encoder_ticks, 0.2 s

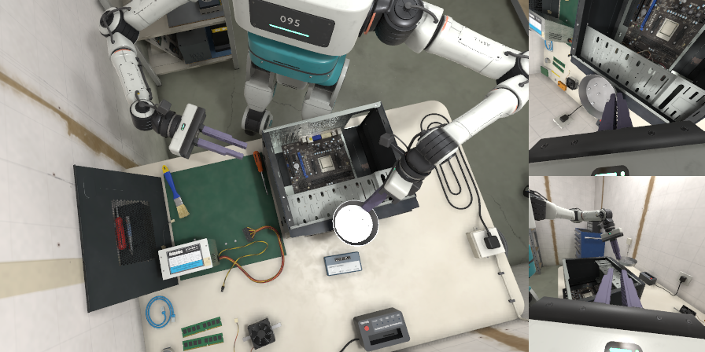R joints 52 52 -56 104 -39 49 -73, 445 -27 1046, -1 99 -14, 100 1 0, 18. L joints 79 85 -73 122 -96 70 -71, 457 342 964, 43 -15 -89, -84 30 -45, 3. Torso joints 345. Base. Camera 651 117 1802, -21 -8 -97, -33 94 -1
2637,2638,1411,3228,1608,2607,1214,18,2943,3011,1216,3440,952,2841,1240,3,345,0,0,2048

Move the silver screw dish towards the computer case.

2637,2639,1411,3230,1608,2606,1215,18,2943,3012,1217,3441,952,2840,1240,0,345,0,0,2125
